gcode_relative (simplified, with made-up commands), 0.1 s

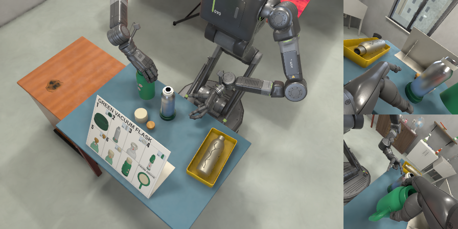R 462 -150 956, -3 0 -100, -14 99 0, 73, tips 16 3 125, 21 89 126, 4 93 125, -13 90 122, -28 88 109. L 397 70 815, 59 -72 -35, -77 -64 0, 96, tips 15 13 123, 24 -103 125, 6 -106 125, -10 -40 67, -21 -39 59. Base. Camera 1032 419 1926, -42 -30 -86, -62 79 2

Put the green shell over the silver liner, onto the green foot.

T1 G91 G1 X0.7 Y5.4 Z22.5 A0.0 B0.0 C0.0 S58.3
T1 M100 (thumb) -2.5 0.0 0.3
T2 G91 G1 X0.0 Y0.0 Z0.0 A0.0 B0.0 C0.0 S95.9
